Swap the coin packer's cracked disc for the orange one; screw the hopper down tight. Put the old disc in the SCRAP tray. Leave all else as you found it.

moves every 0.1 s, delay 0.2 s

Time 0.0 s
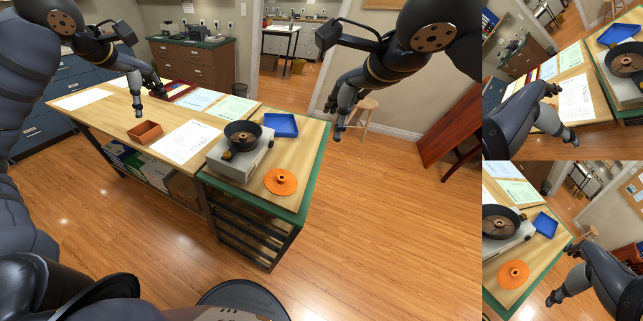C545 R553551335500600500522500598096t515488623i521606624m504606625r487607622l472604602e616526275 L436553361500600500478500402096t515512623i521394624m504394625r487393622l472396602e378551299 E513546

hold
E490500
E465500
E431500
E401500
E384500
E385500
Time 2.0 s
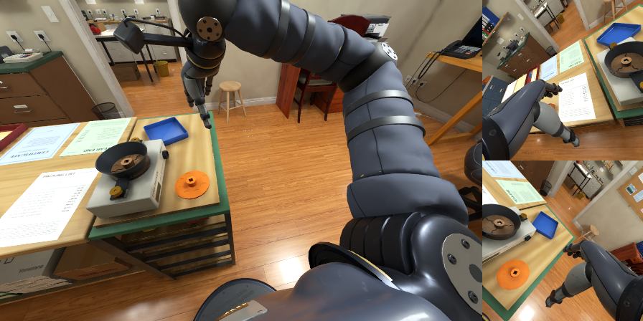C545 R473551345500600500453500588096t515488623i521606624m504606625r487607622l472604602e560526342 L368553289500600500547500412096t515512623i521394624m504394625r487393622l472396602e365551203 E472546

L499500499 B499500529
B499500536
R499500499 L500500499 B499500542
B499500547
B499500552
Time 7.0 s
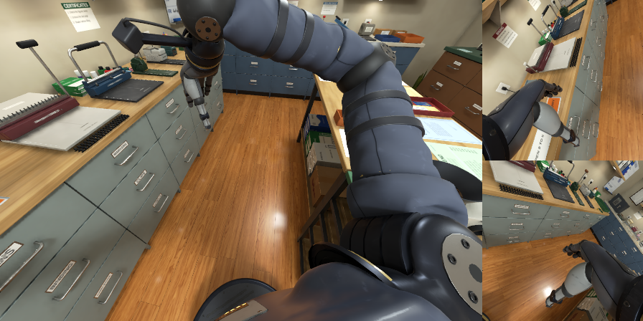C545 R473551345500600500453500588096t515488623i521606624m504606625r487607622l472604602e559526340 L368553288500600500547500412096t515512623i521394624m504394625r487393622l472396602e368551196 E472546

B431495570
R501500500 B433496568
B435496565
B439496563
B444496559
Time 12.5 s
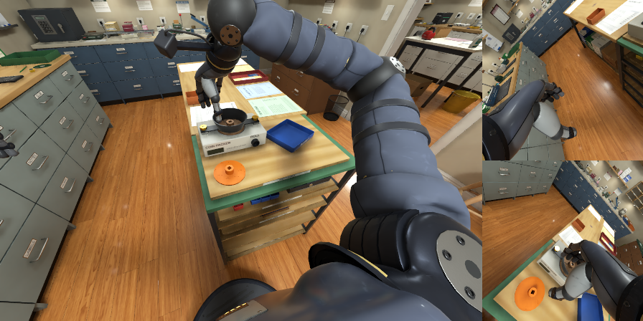C545 R480555357500600500445500583066t515506624i521587626m504587625r488588622l472593608e572534341 L386557308500600500533500406066t515494624i521413626m504413625r488413622l472407608e366553227 E472546

R518510527500493500500t500503500i500498500m500499500r500494500l500496500 L537509540500509500500t500497500i500502500m500501500r500505500l500504500
R518509527500494501500t501519496i500489498m500495498r500495500l500497500 L537508540500509500500t501481496i500511498m500505498r500505500l500503500
R518509528500494501500t500502500i500495500m500496500 L537508540501509500500t500498500i500505500m500504500
R518510528501494500500t500500501i500497500 L537508540501510500500t500500501i500503500
R518510527501494500500t500507499i500495499m500498500 L537509539500510500500t500493499i500505499m500502500
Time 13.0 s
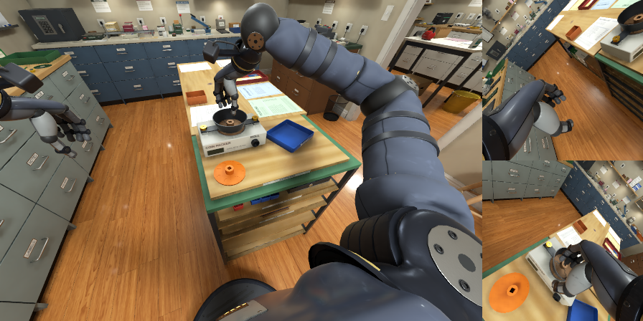C545 R490561372500600499435500576033t516526623i521572625m504575624r488574622l472576609e581541339 L406562330500600499516499401032t516474623i521428625m504425624r488426622l472424609e374554250 E472546

R518510527500494500500t500498500i500501500m500499500e511506495 L537508539501509500500t500502500i500499500m500501500
R518510527500494500500e508504496 L537508540501509500500
R519510527500494500500 L537508540501509500500e529496533
R518510527500494500500 L537508540501509500500
R518510527500494500500 L536508539501509500500
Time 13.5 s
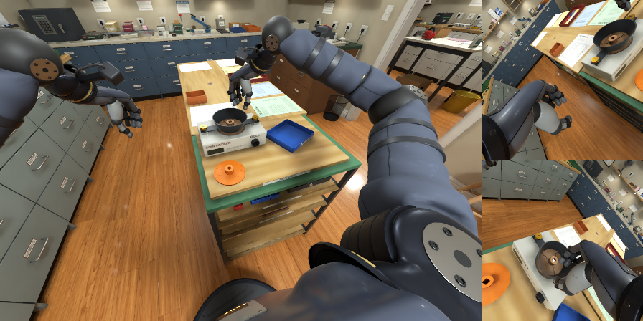C545 R500566388500600500426500568034t515523624i521572625m504572625r488573622l472575609e586545337 L427566353500600499497499400034t515477624i521428625m504428625r488427622l472425609e389553270 E472546

R518510527501494500500 L536509539501509500500
R517512526501494500500 L537508540501510500500
R515516524500494500500e498503501 L537509540501510500500e546491526
R514521521500495500500e497506502 L536511539501509500500e548483523
R510523515501497500500 L533519536501508500500e548484517
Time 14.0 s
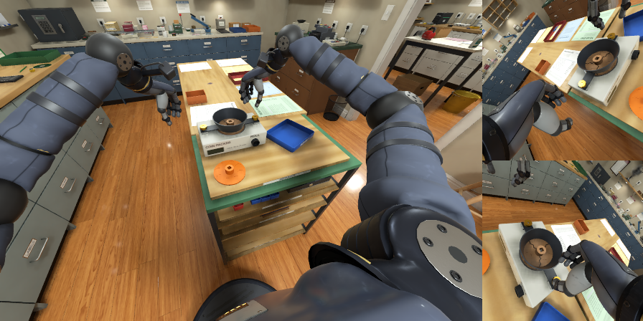C545 R510572402500600500419500558036t515521624i521572625m504572625r488573622l472575609e585548337 L447571375500600499479499402035t515478624i521428625m504428625r488427622l472425609e412550286 E472546

R506523509500498500500 L527526531501507500500e549491514
R503517504500499500500 L516525519e532499509
R501510501 L506521508e510503503
R500506499 L499514502501500499500e498503499
R498503499 L498506500e496501498
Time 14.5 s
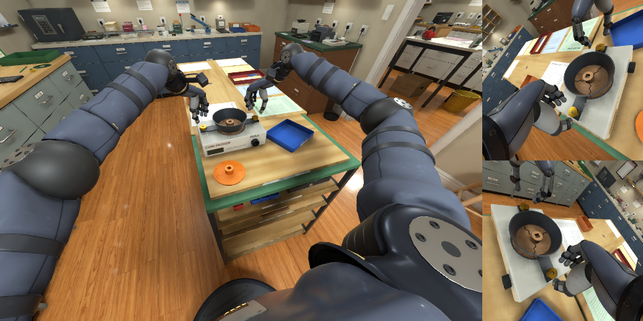C545 R514584408500600500416500554036t515521624i521572625m504572625r488573622l472575609e585552337 L461584390499600499468499405035t515478624i521428625m504428625r488427622l472425609e431546292 E472546

hold
hold
hold
hold
hold
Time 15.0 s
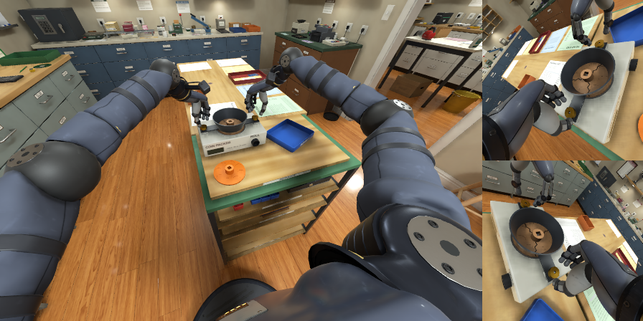C545 R514585409500600500416500554036t515521624i521572625m504572625r488573622l472575609e585552338 L461585390500600500468500405035t515478624i521428625m504428625r488427622l472425609e431546292 E472546

hold
R500501487t500503500i500498500m500499500r500497500l500497500 L491501496t500497500i500502500m500501500r500503500l500503500
R500502474t501518496i500491498m500495499 L481503492t501482496i500509498m500505499
R500504464t500504500i500498500m500499500 L473506488t500496500i500502500m500501500
R500508461t501518495i500490498m500494499r500499500 L473509487500501500500t501483495i500509498m500506498
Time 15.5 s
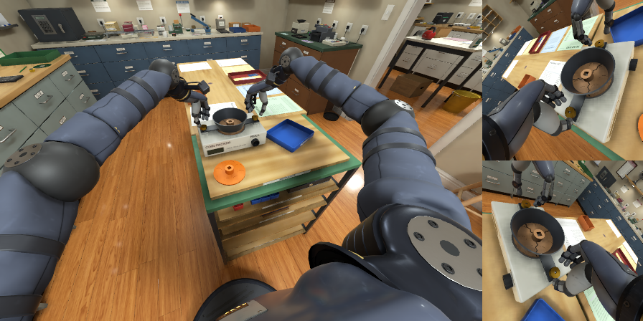C545 R514585403500600500416500555028t515527623i521569625m504570625r488571622l472573609e589552335 L457586388500600500468500405027t515473623i521431625m504430625r488430622l472427609e425547290 E472546

R500515474t499492502i500502501m500500501 L482513491t499508502i500498501m500500501
R501519492 L496515496i500497501m500499501
R506513507 L510510497500500500500
R510505515t500496501i500504501m500502500 L518504494
R511500518e497496503 L522501492
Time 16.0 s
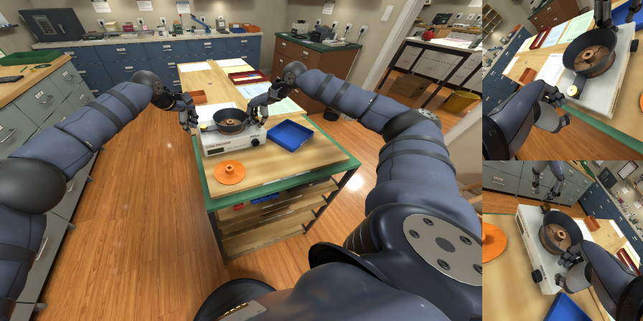C545 R515592393500600500416500555026t515527624i521567625m504568625r488570622l472572609e596555331 L450591385500600500467500406027t515473624i521432625m504431625r488430622l472428609e416551288 E472546

R515500524r499503501e496496503 L527501492e502496500
R518502527r497508502 L532502494
R519504527r497510502 L532505495i502493501
R519506528i500499500m499509504r497509502 L533506494i501496501m501493502
R518507523i499503500m499508503r500501500 L524507492i500499500m501490503
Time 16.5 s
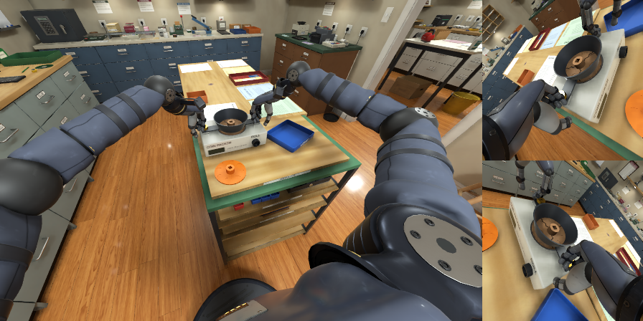C545 R522590404499600501416499554026t515524625i522567625m505564623r487570622l472572609e594554333 L463591381500600501468501405025t515475624i521431625m504438622r487433621l472428609e416550289 E472546

R514504504m499502501r501498500 L505505487m500497501r500493502
R509500482m500499500 L483501485i500501500r500495501
R494498464 L463499494m500501500r500499500
R477499460m500499499 L453498510
R466501474 L463499526
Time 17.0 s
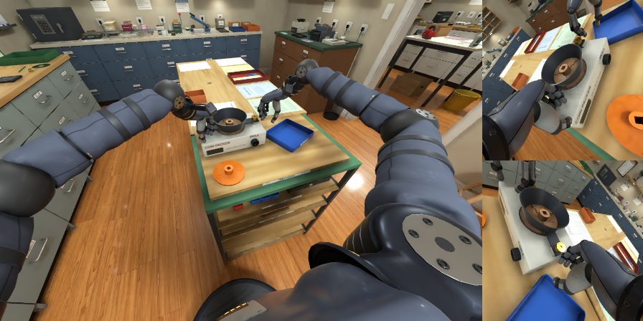C545 R526592400500600500416499555030t515524625i521569625m504570626r487570622l472572609e599554329 L460592375499600501467500406030t515476624i521430625m504430626r488429622l472428609e409551285 E472546

R467502492 L480501532r500501500
R486501505e490500508 L502501517e519496509
R506500513e496499503 L517499498
R513499517e498497502 L523498491
R516499523e496498503 L527501491
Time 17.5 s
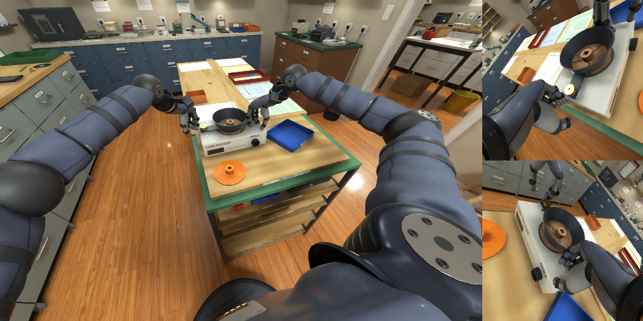C545 R516593394500600500416500554030t515524625i521569625m504569625r489567621l472572609e596555331 L453592383500600500468500405030t515476624i520431625m504430625r488430622l472428609e415551287 E472546

R518501527r498508501 L530503494
R519504527r498508502 L531505495i501494501
R518506527m499508503 L532506494
R517506522m499508503r500500501 L525507493i500499500m500491503
R514505504i500505501m500502501r501498500 L506506488i500501500r500494502
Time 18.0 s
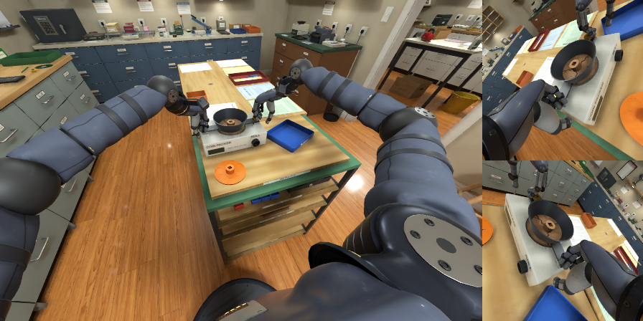C545 R523590405500600501416499554027t515524625i521565624m504567624r487571622l472572609e594554334 L464591380500600501468501405028t515476624i521430626m504435624r487434621l472428609e416550289 E472546

R510501483m500499500 L484502485m500499500r500495501
R495498465i500500501r500499499 L464499493m500501500r500498500
R477499460i500499500 L453498510e489501495
R466502473i500499500 L462499526r500501500e508499504
R467502491 L480500532
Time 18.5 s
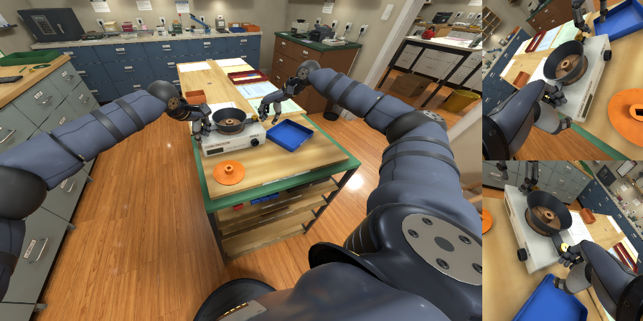C545 R525591398500600501416499554030t515524625i521570626m504570625r487570622l472572609e600554328 L458591376500600501467500406030t515476624i521431626m504430625r488429622l472428609e408550284 E472546

R486501505 L503500517
R506500513 L517500498
R513499517 L523499490
R516499523 L527501491
R517502526r498508502 L530503494
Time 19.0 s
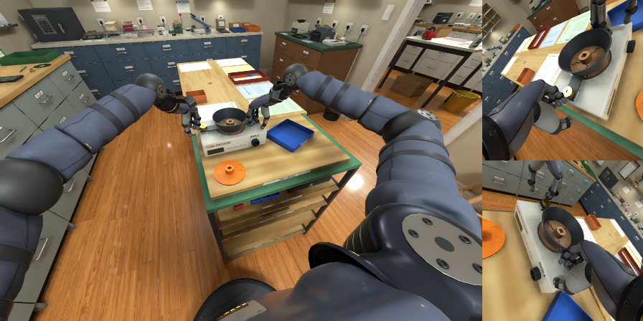C545 R517592395500600500416500554030t515524625i521569626m504569625r489564620l473572609e596555332 L453591383500600500468500405029t515476624i520433625m504430625r488430622l472428609e415550288 E472546

R519504527r498509503 L531505495i501494501
R518506527m499509503 L533507494m501494502
R517506522m499508503r501500500 L526507493i500499500m501490503
R514504504i500506501m500502501r501498499e506498496 L507507488i500501500
R510501482i500502500m500499500e519497486 L484503485m500499500r500495501
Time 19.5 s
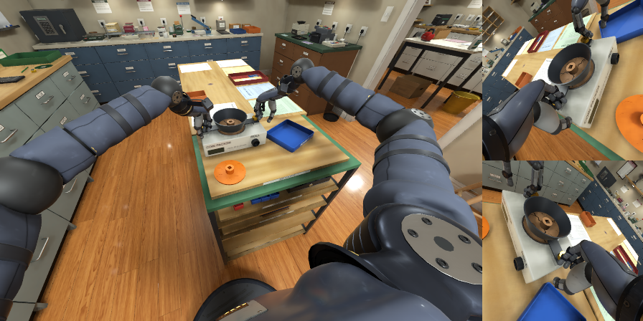C545 R525591407500600500416499554029t515525625i521566625m504570625r487572623l472572609e593555334 L467591379500600501468501405030t515476624i522430626m504431625r488435620l472428609e416550288 E472546

R495498465r500499500e521497484 L463500493m500502500r500499500
R477500460i500499500 L452498509r499500500
R465502474 L462498526
R466503490 L479500532r500501500
R480502498 L494500522
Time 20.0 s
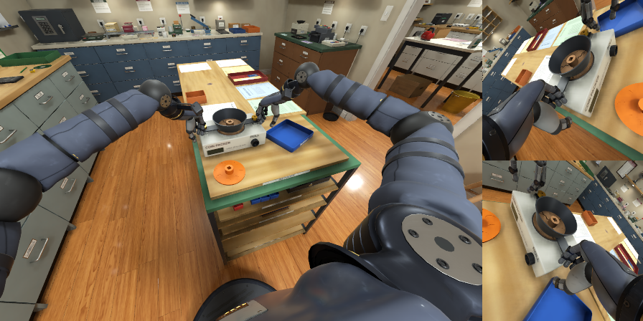C545 R522592394500600501416500555030t515524625i521569626m504570626r488570622l472572609e599554329 L453591378500600500467500405030t515476624i521431626m504431626r487429622l472428609e410551285 E472546

hold
R498500499i500501500 L501499500
hold
R499500501l500501500 L501501500
R505500507 L509501496e497497498
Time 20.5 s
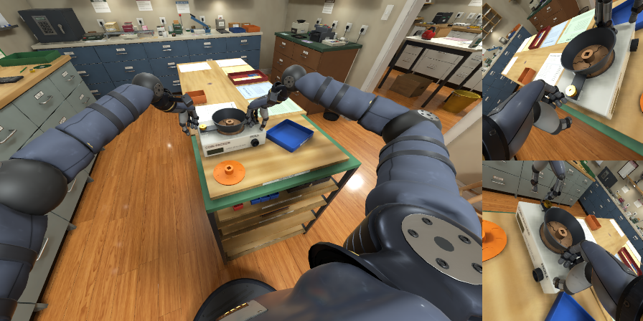C545 R514592392500600500416500555029t515524625i521568625m504569626r488570622l472571609e596555331 L450591385500600500467500406030t515476624i521431626m504431626r488430622l472428609e416551288 E472546

R510500514l500502500 L517500491e496494499
R513499518 L521500490
R517499524 L527501492
R521502527r497506501l500499500 L531503494i501496501
R520504527r497509502 L531505495
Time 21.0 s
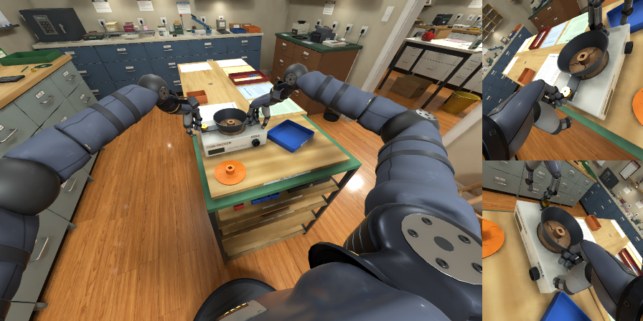C545 R518591398500600501416500554030t515524625i521569625m504569626r490563620l473573609e596555333 L456591382500600501468501405028t515476624i520435625m504431626r488430622l472428609e416550288 E472546

R518505527m499509503 L531507495m501492502
R515506522m499508502r500501500 L524508494m500490503
R514504504i500505501m500502500r501498500 L507507487m500496501r500493502
R510500483i500502500m500499500r501498500 L483503484i500501499m500501500r500494501
R495498465 L463500493r500499500l500502500
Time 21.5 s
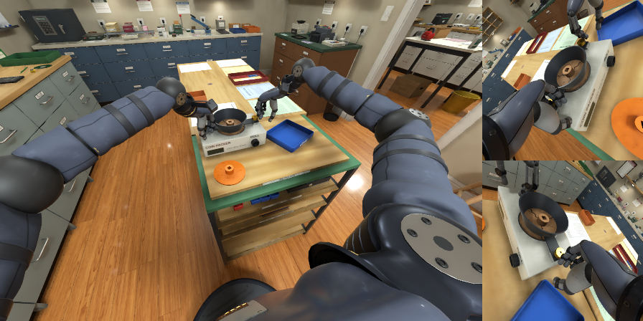C545 R527592406500600500416500554031t515525625i521569625m504571626r487571622l473572609e594555331 L468592376500600501467501406031t515476624i521430626m504429626r488431622l472426609e414549286 E472546

R477500459m500499500e514495490 L452498510
R466502473i500499500 L462498526
R467502492 L480499532
R485501506 L503500518e521496510
R506499513 L518500499
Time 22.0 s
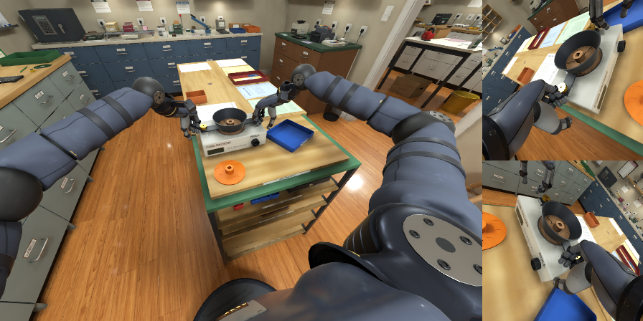C545 R516592393500600500416500554030t515525625i521569625m504569626r487570622l473572609e597554330 L450591383500600500467500406030t515476624i521431625m504431626r488430622l473428609e414551287 E472546

R513499517i500501500 L523499490
R515499523l498502500 L527501491i501498501
R517502525r498508502 L530504494
R518503527r498510502 L530506494i501493502
R518505528m499509503 L532507494m501493502
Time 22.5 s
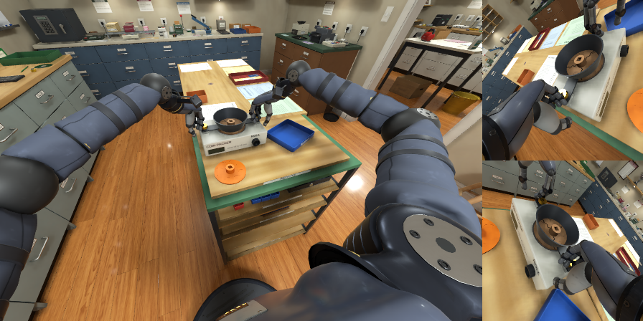C545 R519590400500600500416500554027t515524625i521569625m506564624r488564620l472572609e595554333 L458590382500600501468501405026t515476624i521435625m503434624r488430622l472428609e415548288 E472546

R517506522m498509503r501500500 L526507493i500500499m501490503r500499500
R514504504i500505501m499502500r501498500 L507507488i500501499r500494502
R510501483 L484503485i500501500m500499500r500495501
R495499465m501498500r500499500e521496484 L463500493m499502500r500499500
R478500460e514495489 L453498510
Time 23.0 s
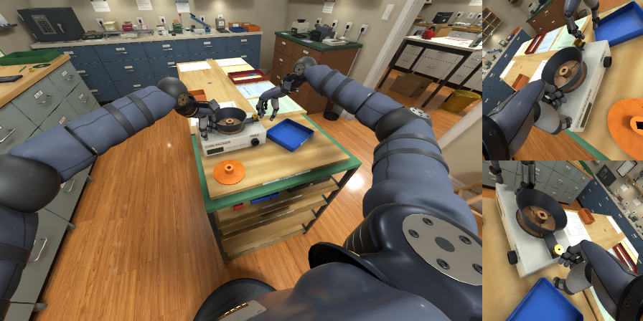C545 R527591405500600500416500554031t515525625i521569625m503571625r488571622l472572609e596554330 L467591375500600501467501406031t515476624i521430625m505429626r488429622l473427609e411548285 E472546

R466502474 L462498525m500501500r500501500
R466502491 L480500531
R485501505 L502501518
R506499513 L517500499
R513499517i500501500 L523499490
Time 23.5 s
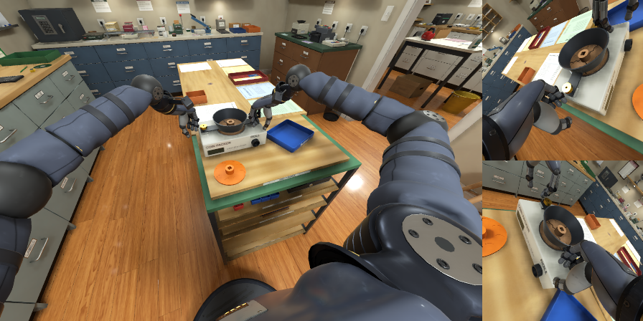C545 R515592393500600500416500554029t515525625i521569625m504569626r488570622l472572609e596554330 L451592384500600499467499406030t515476624i521430626m504431626r488430622l472428609e415550287 E472546

R516499523 L527500491e501495500
R518501526r498508502 L531502494
R519504527m499502500r498509502 L532505495i501494501
R519506527m498508502 L533507494
R517506522m498508502r499500500 L525508493i500499500m501490503
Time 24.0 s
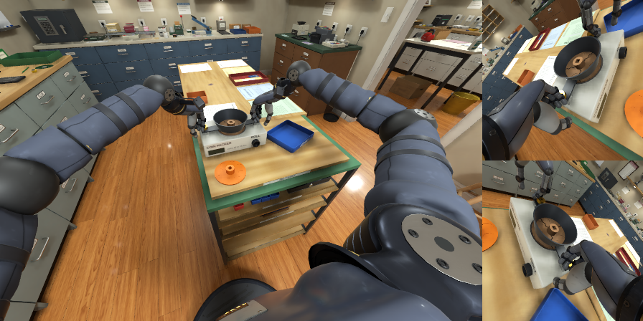C545 R521590402500600501416499554027t515524625i521569625m505562623r488569622l472572609e595555333 L461591381500600501468501405026t515476624i521431626m503438623r488430622l472428609e416549289 E472546

R514504504m499502501r500498500 L507507488i500501500m500496501r500494502
R510501483 L484503485m500499500r500494502
R495499465m501499500 L463500493m500501500r500499500
R476500460 L452498509
R465502474 L462498525m500501500e507499503
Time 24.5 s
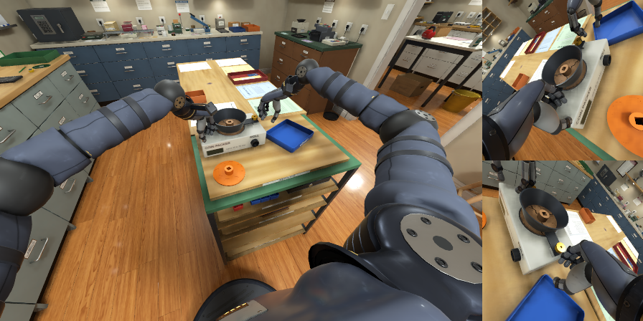C545 R528592402500600500416500555030t515525625i521569625m503570626r487570622l472572609e598555328 L463592374499600501467500406030t515476624i521431626m504429626r488429622l473428609e409550284 E472546

R466503490 L478500532
R480501498 L493500522
L500500507
Rl501500500
hold
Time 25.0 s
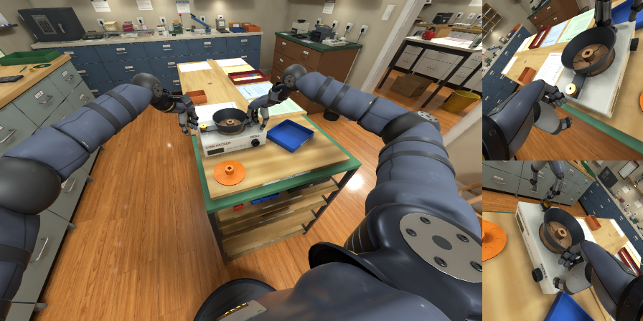C545 R514592392500600500416500555029t515525625i521568625m504569626r487570622l472572609e596555330 L449592385500600499467500406030t515476624i521431626m504430625r488430622l473428609e415550287 E472546

hold
Ri500502501
R502500504 L505500498
R508500510e500495501 L513500493
R512500516i500501500e498497501 L520500491
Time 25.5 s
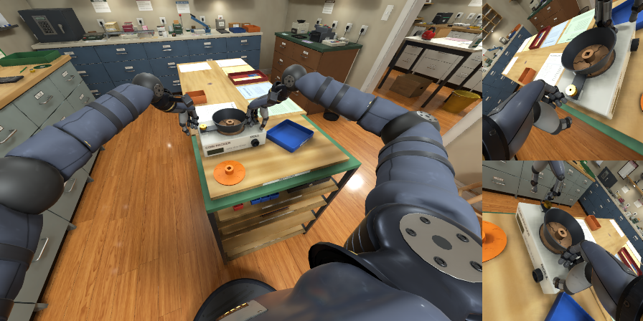C545 R514592392500600500416500555030t515525625i521569626m504569626r487570622l473572609e596555331 L450591385500600500467500406030t515476624i521431626m504430625r488430622l473428609e415550287 E472546

R516499521i500500499r499501500e497501502 L523500491
R519501525r498504501e496501503 L529502493
R520504526r498509502e495499504 L530505495i501495501
R519504528r498508502 L532507494i501495500
R517506526m499509503r499502500 L529508495i500499500m501491503
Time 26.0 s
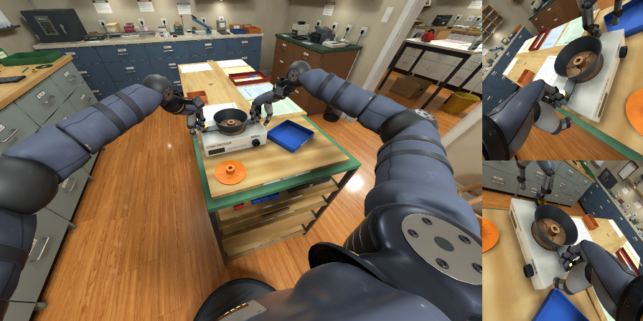C545 R521590402500600501416499554027t515524625i521570625m505562623r488569622l473572609e595554333 L461590381500600501468501405026t515476624i521431626m503438623r488430622l473428609e415548288 E472546

R515505514i500504501m499504501r500499500 L516507491m500493502
R513502493i500503501m499500500 L494505485m500499500r500494502
R502499472m500499500r501499500 L472500488
R485499459i500499500 L456498501
R471501466i500499500 L457498519m500501500r499500500
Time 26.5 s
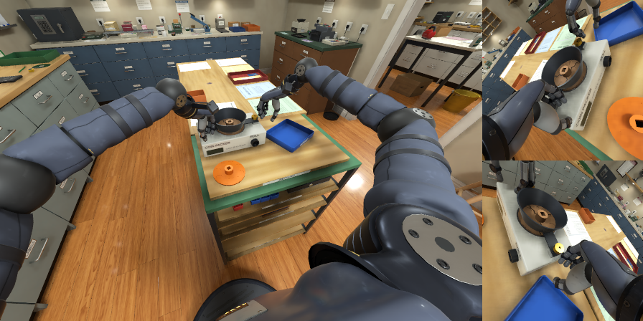C545 R528591404500600500416500554031t515525625i521570625m504570626r487570622l473572609e597554329 L465592374499600501467500406031t515476624i521430626m504429626r488429622l472428609e410548284 E472546

R465503483 L470500532r500501500
R475502499 L492501526
R496500510 L511500507e512495505
R510498515e498497502 L521499493
R515498520l497504501 L524499490
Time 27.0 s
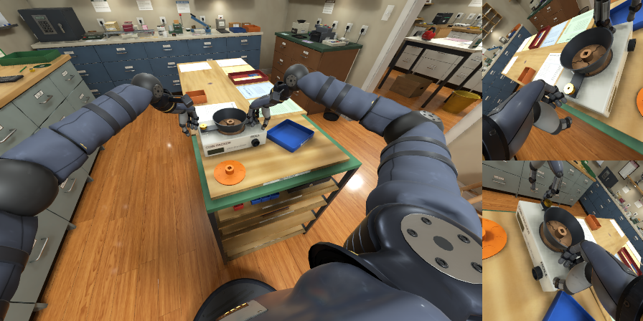C545 R515592394500600500416500554030t515525625i521569625m504570626r489568621l475569609e596555330 L452591384500600500467500406030t515476624i521431626m504430625r488430622l472428609e415549287 E472546

R517499525 L530502492
R517504525r498508502l499500500 L531505494
R519504528r498508502l500499500 L533507494i501495501
R518506526m499510503r499503500 L540507491i501495500m503499500
R519506514i499507502m499510503r500499500 L537507486i501496500m504499501
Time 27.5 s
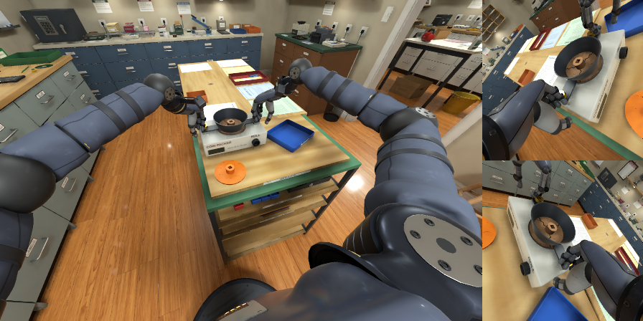C545 R522589403500600500416500554024t515524625i522566625m505561623r487570622l472572609e595554333 L459590381499600502471501404028t515476624i521433625m500431625r487430622l472428609e415547288 E472546

R520505495i499510502m499503501 L509508485i500499500m502495502
R505501475i500503500m500499500 L475501490i499501500r500499500
R481498459 L453496500i499502500
R467500464i500499500 L450497517r499499500
R463503483i500499500 L469499531m500501500
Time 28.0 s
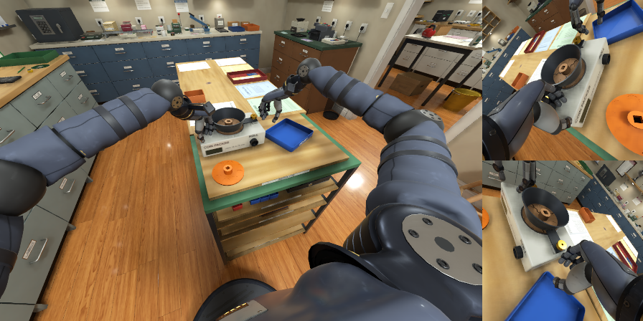C545 R525591397500600500416500554031t515525625i521570625m504570626r487570622l472572609e599554328 L458591375500600501467500405030t515476624i521430625m504430625r488430622l472428609e408548284 E472546

R476503501 L493502527
R498501511 L512501508e512496505
R511499514l499503500 L521499493
R515499520r499502500l498504500 L523499490
R518501526 L528503493
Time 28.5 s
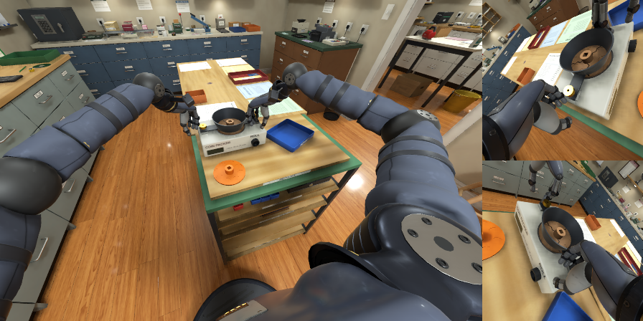C545 R516592395500600500416500554030t515525625i521569625m504570626r489565621l473571609e596555332 L454591383500600500468500405029t515476624i520432625m504431625r488430622l472428609e415549288 E472546

R517503527r498508502 L528504496i501495501
R518504528r498508502l500499500 L530507494m501496501
R516506525m499509503r500502500 L529508495i500499500m500490503
R510499519499501499500m499505501r500499500 L521503495m500492502
R501486510500503500500i500504501m500501500 L509494498m500499500r500494502
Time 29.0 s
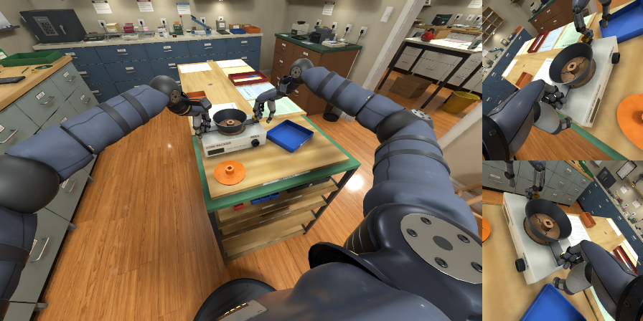C545 R524591406500600501416499554027t515525625i521565625m504568625r487572622l472572609e593556334 L465591379500600501468501405029t515476624i521430625m504433625r488435620l472428609e416548288 E472546

R492480501501507500500i500501500m500499500r500499500 L497485504
R485487496500513499500 L490484513
R481495497500516500500 L486489521m500501500r500501500
R480499500500517500500 L484495524
R484500500500514500500 L487498520
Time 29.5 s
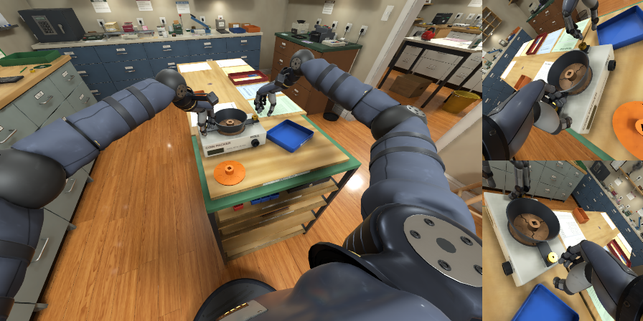C545 R520585408500600500427500568030t515525625i521570625m504570626r487570622l473572609e590553335 L465586383500600500467500406030t515476624i521430625m504430625r488430622l472428609e422546290 E472546

R488498498501510500500 L491498513
R493498498500506500500e498494501 L495498506e509500502
R497499499500503500500 L497499503e504497500
R498500500 L498500503
hold
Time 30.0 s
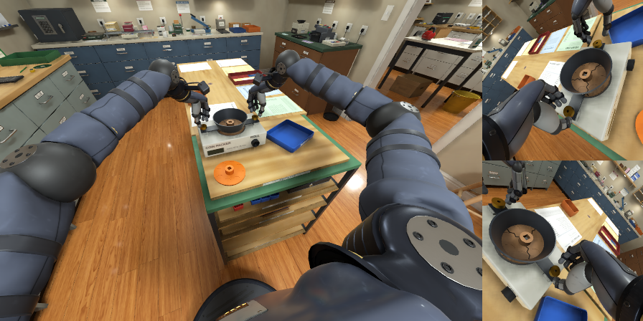C545 R514585408500600500440500580030t515525625i521570625m504570626r487570622l473572609e588551336 L461585390500600500467500406030t515476624i521430625m504430625r488430622l472428609e429546292 E472546

hold
hold
hold
R500507500t500498500i500502500m500502500r500502500l500502500 L500507500t500502500i500498500m500498500r500498500l500498500
R500513500 L500513500
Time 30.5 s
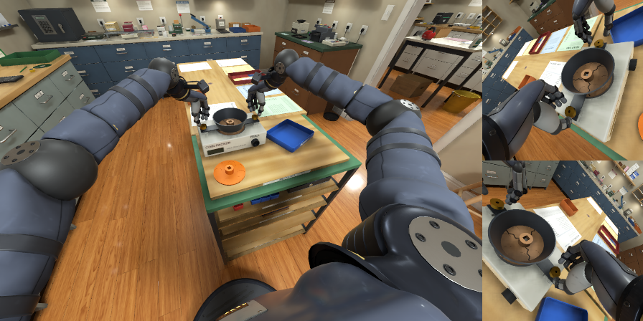C545 R514584408500600500440500580030t515525625i521570625m504570626r487570622l473572609e587551336 L461584390500600500467500406030t515476624i521430625m504430625r488430622l472428609e430545292 E472546

R500514500 L500514501
R500511500500501500500 L500512501
R500507500 L500507500
R500502500500500500500 L500502499
hold
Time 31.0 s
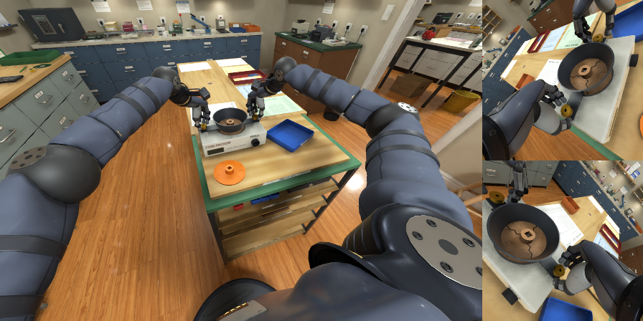C545 R514590408500600500440500580034t515523625i521571625m504572626r487572622l473574609e588553336 L461590390500600500467500406034t515478624i521428625m504429625r488429622l472426609e430548292 E472546

hold
Rt500505500i500496500m500495500r500495500l500496500 Lt500495500i500504500m500504500r500505500l500504500
Rt500506500m500494500r500494500l500495500 Lm500505500r500506500l500505500
Rt500506500i500495500m500494500r500494500l500495500 Lt500495500i500505500m500505500r500506499l500505500
Rt500505500i500495500m500494500r500494500l500495500 Lt500496500i500505500m500505500r500506499l500505500
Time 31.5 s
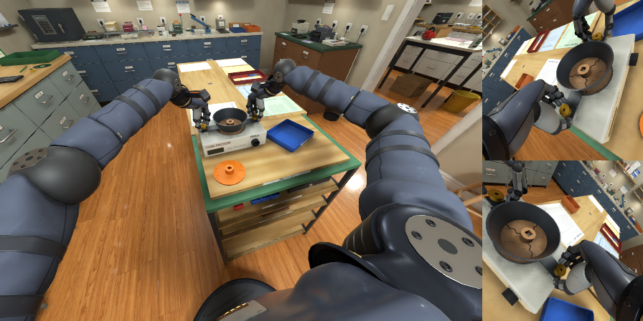C545 R514591408500600500440500580027t515526625i521568625m504568626r487568622l473570609e588553336 L461590390500600500467500406027t515474624i521431625m504432625r488433622l472430609e430548292 E472546

Rt500502500i500498500m500494500r500494500l500495500 Lt500501500i500505500m500505500r500506500l500505500
Rm500499499r500495500l500494500 Li500499500m500505500l500505500
Rt501512496i500495498m500498498 Li500499500m500505500r500505500l500506500
R500500499t502521493i499490497m500496497 Lt501498500i500502500m500501500r500503500
Rt503526490i499487496m501493497 Lt501489498i500507499m500502499
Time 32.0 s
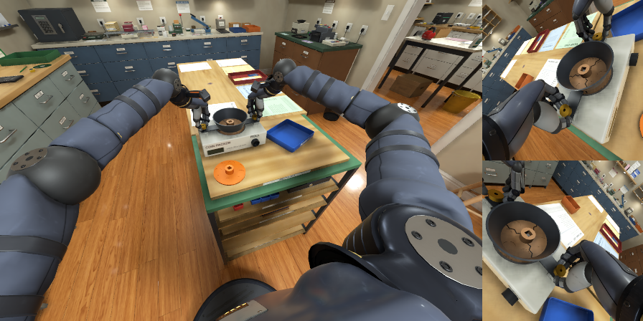C545 R514590408500600500440500580020t515530624i521566625m504564625r487560622l473562609e588553336 L461590390500600500467500406023t515475625i521434626m504439626r488442622l472439609e429548292 E472546

Ri499486496m501492497 Lt501483496i500509498m500503498
R500499500500499500500t502523492 L500500500500499500500t501486497m500504498
R499499500500495500500 L500500500500495500500t501485496i499509497m500505498
R499499500500491500500 L500499500500491500500t501483495i499510497
R500498500500489500500 L500498500500489500500m501506498
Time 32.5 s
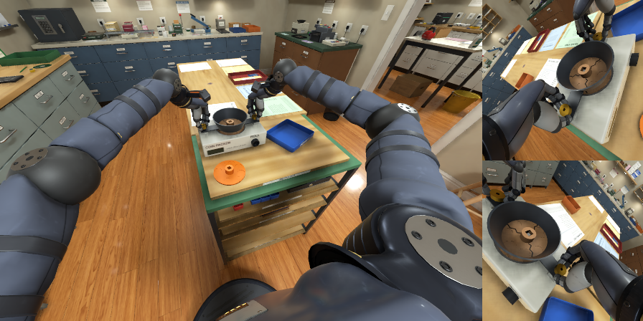C545 R514590408500600500437500578019t515531624i521566625m504564625r487560622l473562609e588554336 L461590390500600500470500405020t515472624i521436626m504438625r488442622l472440609e429548292 E472546

R500497500500489500500e499497501 L500496500500488500500
R499496500500489500500 L499495500500488500500
R500493500500488500500 L500494500500489500500
R500492500500488500500 L500492500500489500500
R499492500500490500500 L500492500500490500500m500506497
